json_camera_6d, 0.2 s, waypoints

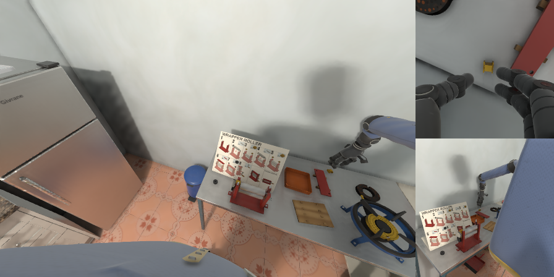R 876 173 929, 5 69 72, -100 7 1, 35, tips 0 -30 177, 15 28 178, -15 28 178. Camera 876, -1 -71 -70
{"arm": {"position": [0.876, 0.173, 0.929], "rotation": [0.042, 0.724, -0.689, -0.998, 0.066, 0.008], "gripper": 0.035, "thumb": [0.000, -0.030, 0.177], "index": [0.015, 0.028, 0.178], "middle": [-0.015, 0.028, 0.178]}}

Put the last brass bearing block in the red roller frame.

{"arm": {"position": [0.876, 0.187, 0.944], "rotation": [0.046, 0.701, -0.712, -0.999, 0.050, -0.016], "gripper": 0.034, "thumb": [0.000, -0.029, 0.177], "index": [0.015, 0.027, 0.178], "middle": [-0.015, 0.028, 0.178]}}
